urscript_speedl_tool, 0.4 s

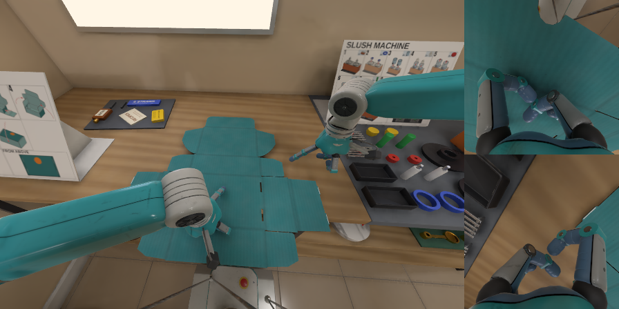R 288 381 296, 17 98 -3, -97 17 16, 61, tips 0 23 85, 19 0 91, 0 98 106, -19 0 91. L -64 433 131, 3 99 12, -40 13 -91, 62, tips 0 -23 85, 19 0 89, 0 -98 106, -20 0 90. Base. Head 4 49. Camera 1220, 0 76 65, 100 0 0

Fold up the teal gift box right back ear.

speedl(in_tool([-0.019, 0.032, 0.044, -0.05, -0.02, -0.13]), a=5) # right
rq_move(132) # right
set_thumb([0.000, 0.000, 0.000]) # right
set_index([0.000, 0.000, 0.000]) # right
set_middle([0.000, 0.000, 0.000]) # right
set_ring([0.000, 0.000, 0.000]) # right
speedl(in_tool([-0.002, -0.005, 0.011, 0.26, -0.09, -0.01]), a=5) # left
rq_move(132) # left
set_thumb([0.000, 0.000, 0.000]) # left
set_index([0.000, 0.000, 0.000]) # left
set_middle([0.000, 0.000, 0.000]) # left
set_ring([0.000, 0.000, 0.000]) # left
set_base([0.000, 0.000, 0.000])
set_head([0.00, 0.00])
